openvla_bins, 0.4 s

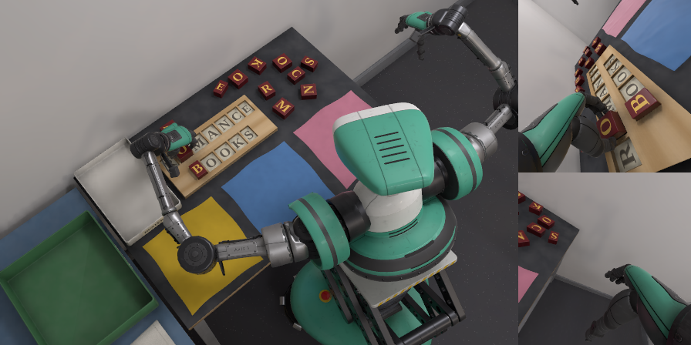R 455 -392 1662, 4 44 90, -47 -79 40, 96, tips 15 -12 123, 21 106 124, 4 106 125, -13 107 122, -28 104 102. L -235 -70 1687, -9 28 96, -76 60 -25, 41, tips 15 -18 124, 24 -74 125, 6 -74 125, -10 -43 56, -22 -42 51. Base. Camera 1520, -4 -44 -90

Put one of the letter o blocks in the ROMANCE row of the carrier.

128 128 128 128 128 128 255 128 128 128 128 128 128 128 128 128 128 128 128 128 128 128 128 130 131 128 128 128 69 128 128 128 128 128 128 128 128 128 128 128 128 128 128 128 128 128 128
